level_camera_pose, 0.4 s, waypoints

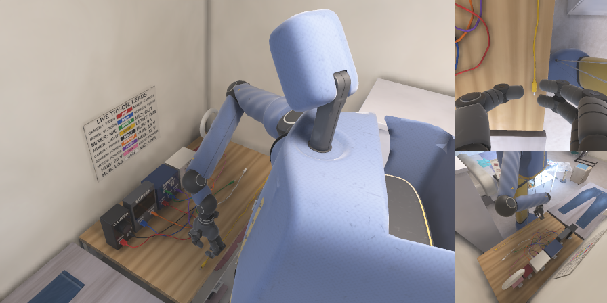R -43 1160 833, -2 100 -2, 83 0 -55, 23, tips 0 -24 158, 15 23 160, -15 22 160. Base. Camera 1234, 3 61 79, 100 -4 0
R489790458498600498583500445023t500500500i500500500m500500500 B500500500

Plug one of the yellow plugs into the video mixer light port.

R490802455498600499589501454024m500499500
